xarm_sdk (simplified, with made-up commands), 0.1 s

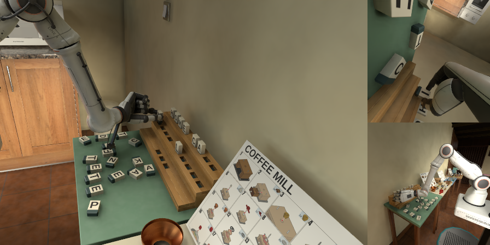R 740 269 106, 98 3 -20, -3 100 2, 12, tips 21 43 176, 22 90 178, 10 64 89, -15 60 80, -31 59 73. Base. Camera 423 -747 620, 36 81 -46, 93 -36 8
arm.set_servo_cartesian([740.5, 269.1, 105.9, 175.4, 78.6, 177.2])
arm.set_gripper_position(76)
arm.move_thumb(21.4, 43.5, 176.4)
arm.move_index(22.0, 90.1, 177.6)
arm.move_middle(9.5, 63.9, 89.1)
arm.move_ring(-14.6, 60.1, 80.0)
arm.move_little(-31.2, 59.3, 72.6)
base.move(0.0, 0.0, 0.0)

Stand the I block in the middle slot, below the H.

arm.set_servo_cartesian([740.3, 269.3, 96.2, 175.5, 78.6, 177.4])
arm.set_gripper_position(0)
arm.move_thumb(22.2, 51.5, 174.6)
arm.move_index(22.3, 82.0, 175.5)
arm.move_middle(9.5, 63.4, 89.2)
arm.move_ring(-14.8, 60.2, 79.8)
arm.move_little(-30.3, 58.8, 72.9)
